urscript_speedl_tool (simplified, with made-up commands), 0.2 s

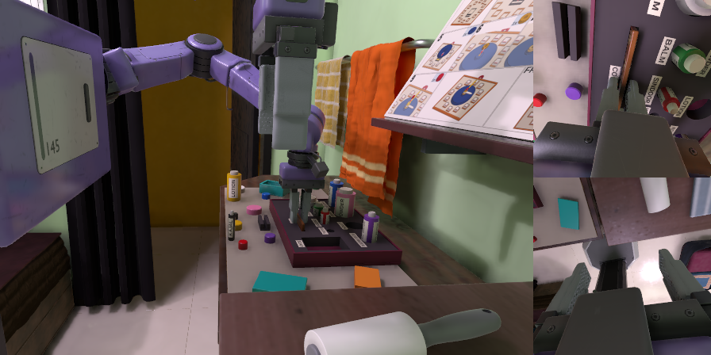R 14 35 337, 0 100 0, 14 0 -99, 94. L 86 277 732, 0 100 0, 99 0 13, 14. Base. Camera 333, 1 25 97, 100 -4 0

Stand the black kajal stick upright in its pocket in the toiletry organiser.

right: speedl(in_tool([0.000, 0.000, 0.000, 0.00, 0.00, 0.00]), a=5)
right: rq_move(0)
left: speedl(in_tool([-0.002, -0.028, -0.092, -0.03, -0.08, 0.09]), a=5)
left: rq_move(218)
set_base([0.000, 0.000, 0.00])
